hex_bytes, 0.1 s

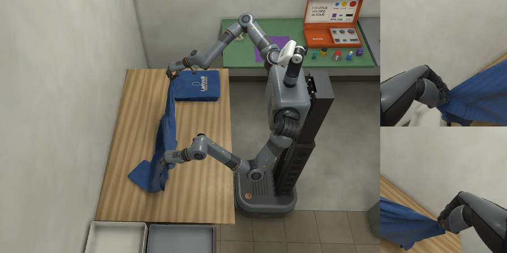R -179 1408 1372, -31 95 -1, -95 -31 1, 0, tips 16 40 124, 24 51 125, 6 52 125, -13 47 121. L -186 1426 792, -38 93 0, 93 38 -1, 0, tips 16 -38 125, 24 -54 125, 6 -52 127, -13 -48 121. Base. Camera 1758, -4 81 58, 100 5 0

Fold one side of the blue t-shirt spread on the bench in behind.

80682F78F800800800FFF8008008008008008008008008008008008007FC7DC785800800800FFF800800800800800800800800800800800800800800800
